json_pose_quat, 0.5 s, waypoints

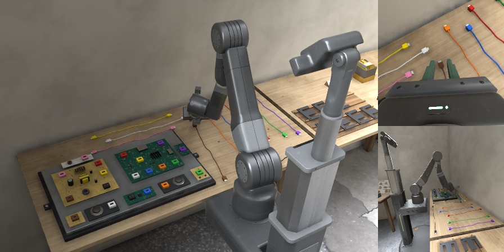R 593 -72 46, 57 -30 -77, -45 -89 1, 30. Base. Camera -761 731 1206, 69 -39 -61, -48 -88 2
{"arm": {"position": [0.593, -0.072, 0.046], "rotation": [0.086, 0.915, -0.215, 0.330], "gripper": 0.030}, "base": [0.000, 0.000, 0.000]}

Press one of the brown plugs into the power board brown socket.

{"arm": {"position": [0.593, -0.073, 0.040], "rotation": [0.078, 0.915, -0.215, 0.332]}}
